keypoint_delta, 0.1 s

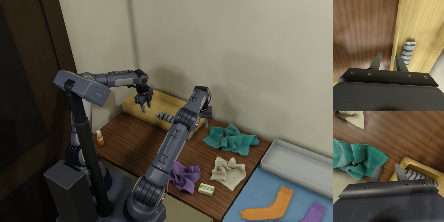R 128 1245 1417, 2 100 3, -99 2 11, 40. L -176 1215 1549, 6 100 8, 57 -10 82, 40. Base. Camera 1376, -3 63 78, 100 5 0

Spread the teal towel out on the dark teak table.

R510506503496500490499499508 L500500500500500500500500500 B500500500
